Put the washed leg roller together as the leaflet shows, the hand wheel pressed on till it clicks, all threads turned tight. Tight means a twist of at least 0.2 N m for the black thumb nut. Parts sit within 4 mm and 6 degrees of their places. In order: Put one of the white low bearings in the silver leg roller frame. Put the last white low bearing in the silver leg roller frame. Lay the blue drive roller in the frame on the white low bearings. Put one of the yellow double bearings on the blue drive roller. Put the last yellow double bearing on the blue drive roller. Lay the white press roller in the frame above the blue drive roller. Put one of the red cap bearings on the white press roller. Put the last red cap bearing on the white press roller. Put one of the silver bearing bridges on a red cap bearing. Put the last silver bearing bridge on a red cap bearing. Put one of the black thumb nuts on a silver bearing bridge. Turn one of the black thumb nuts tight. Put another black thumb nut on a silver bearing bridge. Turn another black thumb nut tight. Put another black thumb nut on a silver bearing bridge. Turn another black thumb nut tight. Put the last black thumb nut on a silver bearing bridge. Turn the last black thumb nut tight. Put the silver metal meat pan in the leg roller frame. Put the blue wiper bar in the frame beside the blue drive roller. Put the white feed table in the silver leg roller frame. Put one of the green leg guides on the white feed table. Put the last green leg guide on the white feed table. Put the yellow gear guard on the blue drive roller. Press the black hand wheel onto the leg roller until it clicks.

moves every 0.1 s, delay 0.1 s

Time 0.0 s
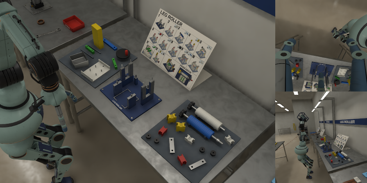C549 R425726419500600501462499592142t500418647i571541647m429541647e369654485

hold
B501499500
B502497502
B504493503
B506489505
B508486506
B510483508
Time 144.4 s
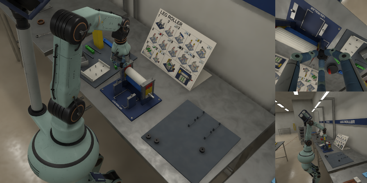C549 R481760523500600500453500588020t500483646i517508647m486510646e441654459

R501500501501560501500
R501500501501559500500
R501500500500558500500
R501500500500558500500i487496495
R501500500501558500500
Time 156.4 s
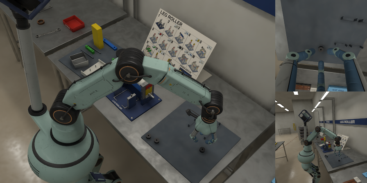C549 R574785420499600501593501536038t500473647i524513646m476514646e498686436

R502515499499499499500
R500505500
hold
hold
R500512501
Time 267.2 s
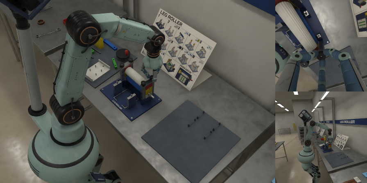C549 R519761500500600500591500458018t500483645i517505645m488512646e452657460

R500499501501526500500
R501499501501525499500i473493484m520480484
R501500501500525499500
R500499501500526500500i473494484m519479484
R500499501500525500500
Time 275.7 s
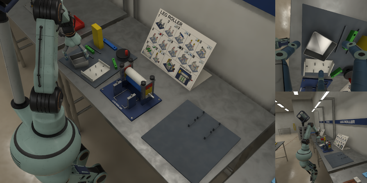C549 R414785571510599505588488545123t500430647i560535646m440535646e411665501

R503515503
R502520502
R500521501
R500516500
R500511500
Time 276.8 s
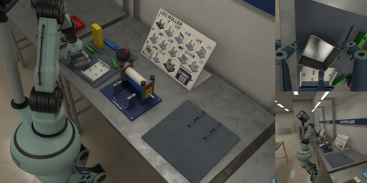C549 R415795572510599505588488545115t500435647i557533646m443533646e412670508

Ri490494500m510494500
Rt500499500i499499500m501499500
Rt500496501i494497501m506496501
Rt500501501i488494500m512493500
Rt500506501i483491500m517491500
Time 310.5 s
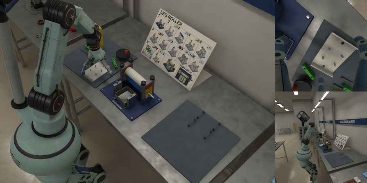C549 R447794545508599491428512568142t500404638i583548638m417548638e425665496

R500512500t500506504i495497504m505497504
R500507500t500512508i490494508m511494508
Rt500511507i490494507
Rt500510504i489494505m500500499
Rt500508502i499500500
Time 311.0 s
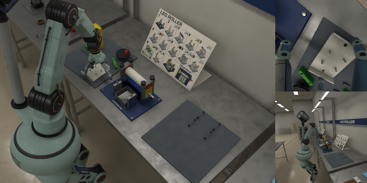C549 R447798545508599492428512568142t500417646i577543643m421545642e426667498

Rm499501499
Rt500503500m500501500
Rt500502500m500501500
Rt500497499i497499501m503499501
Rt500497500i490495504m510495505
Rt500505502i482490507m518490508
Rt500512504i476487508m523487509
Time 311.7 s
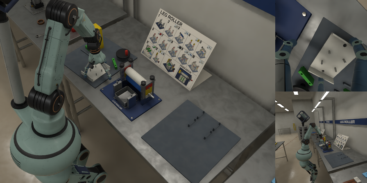C549 R447798545509599492428512568142t500422647i575541644m422543642e426667498

Rm523489508
hold
Rt500503500i477493506m523492507
hold
hold
hold
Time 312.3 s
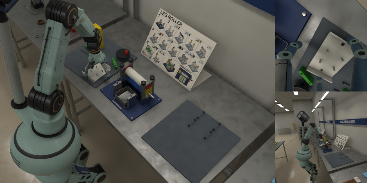C549 R447797545508599492428512568140t500434650i574536645m422538643e426667498

R500499499
R500495499
R500489500
R500487501
R500489500
R500493500
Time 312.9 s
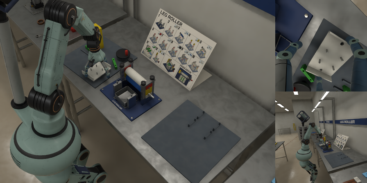C549 R447793545509599492428512568140t500434650i574535645m422537643e424665495

hold
hold
hold
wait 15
R500485500
R501469499500501500500
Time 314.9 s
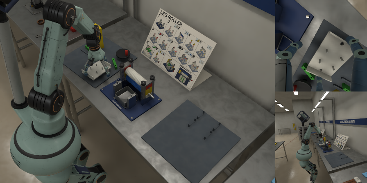C549 R447791545509599491428512568140t500434650i574535645m422537643e424664493

R503454497501504500500i477495506
R506443494501508500500
R511438490500514501500
R515440485500520501500
R521448477500527501500
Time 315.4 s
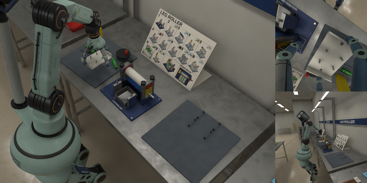C549 R451763541507599491440511579139t500434650i574534645m422537643e418655475

R527457470500534501500
R529470465500537500500
R529480461501539500500
R526491459501538500500
R525498456500539500500
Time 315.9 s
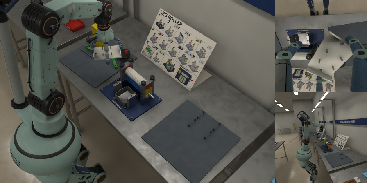C549 R465745523500600491502509600139t500434650i574534645m422537643e413653463

R523504455500538499500
R520509454500538499500
R516513457500535499500
R512516461500531499500
R508517473500522499500
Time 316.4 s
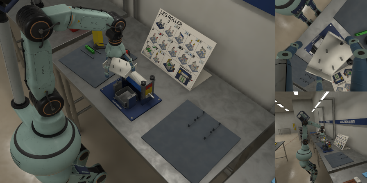C549 R475749499495600495565507575139t500434650i574534645m422537643e410652460

R504518485499512499500
R501524494499505499500
R501530498
R501530500
R500525500
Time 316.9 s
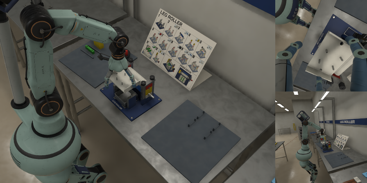C549 R477763493494600495577507563139t500434650i574534645m422537643e416653463

R499513500
hold
hold
hold
hold
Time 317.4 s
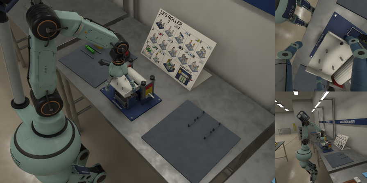C549 R477768493495600495577507563139t500434650i574534645m422537643e417653464

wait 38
R500506500501500500500
R501513500
R501514500501500500500
R500511500
R499510500
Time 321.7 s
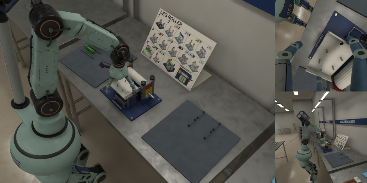C549 R477773493495600496577507563139t500434650i574534645m422537643e420654466

R499511500
R500507500
R500502500
hold
hold
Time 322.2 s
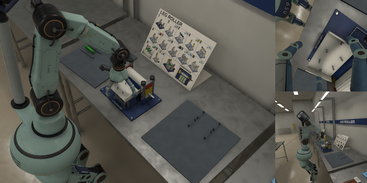C549 R477776493495600496577506563139t500434650i574534645m422536643e422655467

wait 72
Ri480492506m521491507
Rt500493499i486496504m515495505
Rt500481494i499504499m504502501
Rt500475490i509511494m496508496
Rt500479491i510511493m494509496
Ri509511493m494509495
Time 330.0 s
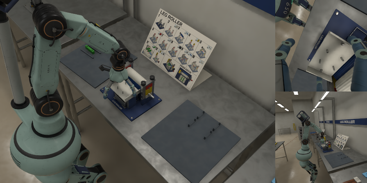C549 R476776493495600496577506563142t500409641i581541641m419542640e422655467

Ri502507497m498507498
Rt500499499m501504499
Rm502501500
Ri499500501
R500499500
R500489500
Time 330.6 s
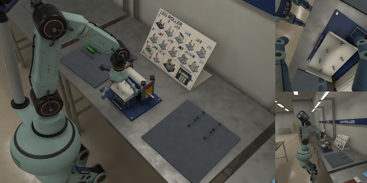C549 R477776493495600496577506563142t500405638i583548639m418548638e422655467

R500476502500499500500t500505504i495497504m502498503
R500466509500492500500t500512508i488493508m508495507
R501460518500483500500t500512507i488493507m510494507
R501463527500474499500t500511504i489493504m512493506
R500472533500468500500t500508502i490494502m512493503
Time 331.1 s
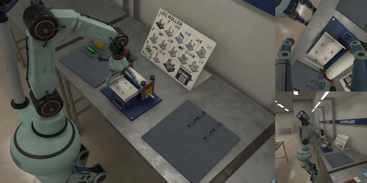C549 R477759500497600496560505580142t500418646i570540646m428542645e414653463

R499479537501465500500t500505500i489493500m509495501
R499486537501465500500t500503500i490494500m511494500
R498490537501465500500t500504500i490495500m510494500
R497493536501464500500t500510500i490494500m510494500
R496495536501464500500t500510500i490494500m510494500
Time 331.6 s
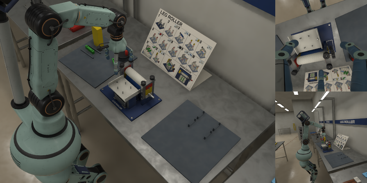C549 R476751520500600495496505600116t500428647i553531647m445532647e418654467

R495498535501465500500t500509500i490494500m510494500
R494501534501465501500t500508500i490494500m510494500
R493503534502464501500t500509500i490494500m510494500
R493506533502465501500t500509500i490494500m511494500
R493508532501465500500t500510500i489494500m511494500
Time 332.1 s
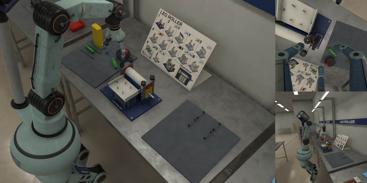C549 R473751540501600498434503575082t500443647i538522647m460523647e423657476

R492510531501465500500t500510500i489494500m511494500
R492513530501465501500t500509500i489494500m511494500
R492518529501465501500t500511500i495497500m510494500
R491523528501465501500t500512500i495497500m505497500
R491532527501465501500t500513500m504498500
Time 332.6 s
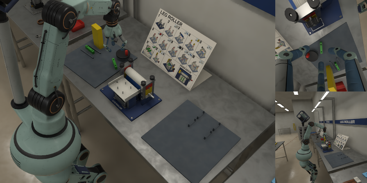C549 R469760556501600499401501517050t500460647i526515647m475514647e427662488

R491540525500466500500t500513500m502499500
R493546520500474500500t500504498i494496498m507496498
R495550514501481500500t500504500i499500500m501500500
R497541507501490500500t500502500i501501500
R499529502501496500500
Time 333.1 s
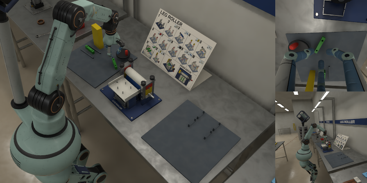C549 R465784566500600499404500473037t500472647i522513646m478513646e433672502

R500515500
R500505499m499500500
hold
hold
R501508501
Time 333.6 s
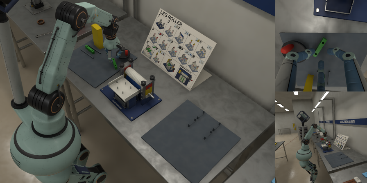C549 R465788566500600500404500472038t500473647i524514646m477513647e433673503

R501517501
R501521501
R500520500
R500517499
R500511500
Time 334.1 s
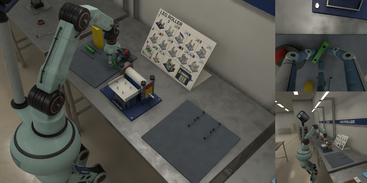C549 R465798566500600500404500472038t500473647i524514646m477513647e436677507

R500506500
hold
hold
Rt500506500i495497500m505497500
Rt500512500i490494500m510494500
Rt500512500i490494500m510494500
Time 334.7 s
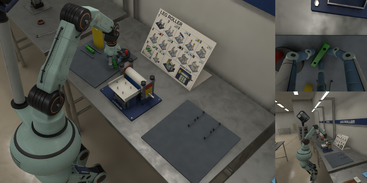C549 R465799566500600500404500472032t500476647i521512647m479512647e436678508

Rt500504499i497498499m503498499
Rt500503497i497498497m504498497
Rt500506496i493495495m507495495
Rt500508496i492494495m509494495
Rt500507497i492495496
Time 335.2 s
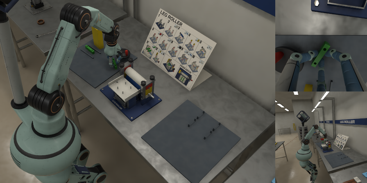C549 R465799566500600500404500472017t500482646i513509645m487509645e436678508

Rt500508497
Ri497496499m503495498
Ri497496498m504495498
R500498500
R500489500
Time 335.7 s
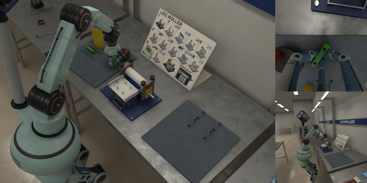C549 R465799566500600500404500472013t500482646i510508644m490508644e436678508

R500479499
R500468497500501500500
R500459494500502500500
R500453483500505500500
R500450472500509500500
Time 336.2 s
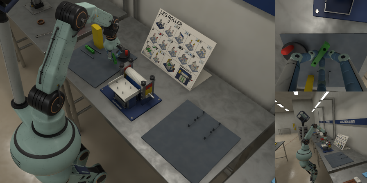C549 R465783564500600501403501475013t500482646i510508643m490508644e431669497

R500452463500512499500
R501457456499515499500
R502463451499517499500
R503468447499520499500
R505473445499523499500
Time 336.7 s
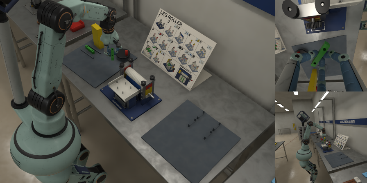C549 R466759541503600501400503502013t500482646i510508643m490508644e420655473

R508478443498525499500
R514485442498529498500
R520493443498531498500
R528505446498532498500
R533517453497530498500
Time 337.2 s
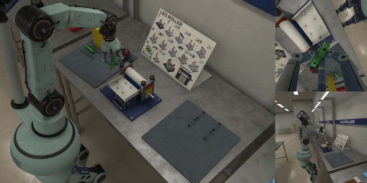C549 R473751510505600498414506551013t500482646i510508643m490508644e410652460

R531529464497523499500
R525537475498517499500
R515535486498510499500
R506526495
R502515498
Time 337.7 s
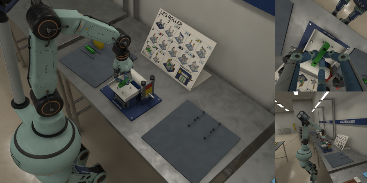C549 R485766495505600493436508576013t500482646i510508643m490508644e420654466

R500505499500501499500
hold
hold
R501506501501500499500
R501512501
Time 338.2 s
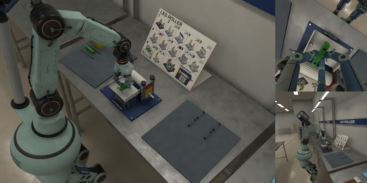C549 R486769495506600493437509577013t500482646i510508643m490508644e421654466

R501512500
R500510500
R500511500501500500500
R500511500
R500507500
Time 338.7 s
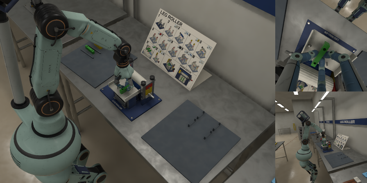C549 R486776495506600494437508577013t500482646i510508643m490508644e424655468

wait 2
Rt500506498i498497499m503497498
Rt500502499i499499499m501499499
Rt500499500i501501500m499500500
Rt500497500i503501500m497501500
Rt500497500i503501500m497501500
Ri503501500m497501500
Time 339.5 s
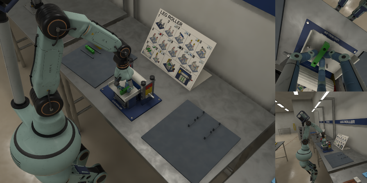C549 R486777495506600494437508577017t500480646i512509643m489509644e424656468

Ri502501501m496502501
Rt500499500i504501502m495502502
R500498500t500499500i505501502m495501502
R500486500t500499500i505501502m496501501
R499472502t500498500i505502502m496501501
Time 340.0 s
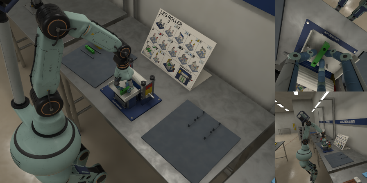C549 R486776495506600494437508577026t500478646i517511645m483511646e423655467

R495459509500497500500
R489452518499492500500
R481456530499486500500m498501500
R474465542499481500500
R470478550499478500500m499500500
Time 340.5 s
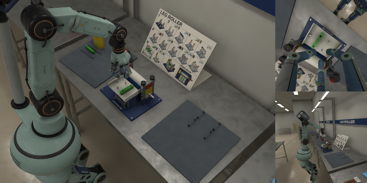C549 R480753505508600495425510566032t500476646i521512647m479512646e412652461

R467486555500475500500
R466495556500475500500
R466501555500475500500
R466505556500475500500
R466509556501475500500
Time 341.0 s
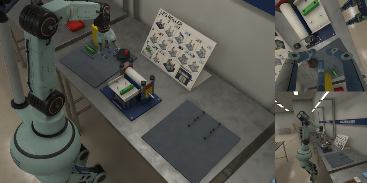C549 R462748535512599497404512526032t500476646i521512647m479512646e415654468

R466513555501475500500
R466516555501475500500
R467519554501476500500
R468522554501476500500
R469525553501476500500
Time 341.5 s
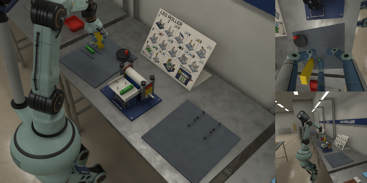C549 R444756565513599502403513480032t500476646i521512647m479512646e418660488

R469528551501477499500
R469532549501478499500
R471537547501479500500
R475542541501481500500
R480545533502485500500
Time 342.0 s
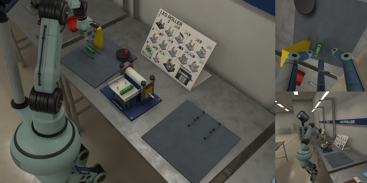C549 R428773592512599507419514443032t500476646i521512647m479512646e415673511

R487540521502490500500
R494529509
R498516503
hold
R500501500
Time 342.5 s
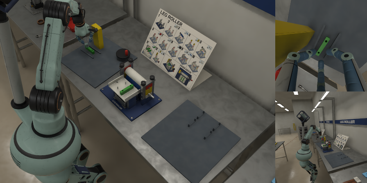C549 R424788600511599510427515434032t500476646i521512647m479512646e414680519

R500501500500499500500
hold
R500500500
R500501500
R500508500
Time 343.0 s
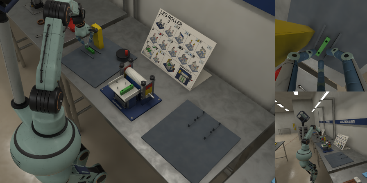C549 R424788600511599510427515433032t500476646i521512647m479512646e414680519

R500516500
R500521500
R500521501
R500516500
R500512500
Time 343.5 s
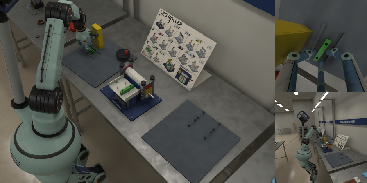C549 R424798600511599510427515433032t500476646i521512647m479512646e415685523

R500506500
hold
hold
Rt500512500i490494500m510494500
hold
Rt500503500i497498499m503498500
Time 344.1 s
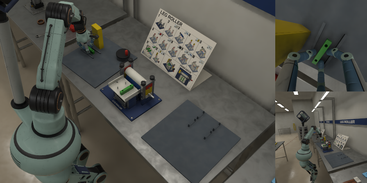C549 R424800600511599510427515433022t500482647i517510647m483510647e415685523

Rt500501497i497497496m502498497
Rt500505496i494495495m505496495
Rt500507495i493494495m507495495
Rt500506497i493495496
Rt500508497i493495496m506496497
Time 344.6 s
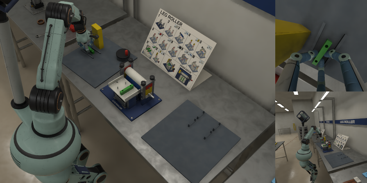C549 R424800600511599510427515433016t500482645i512508644m487508644e415685523

hold
Ri495495498
hold
R500494500
R500484500
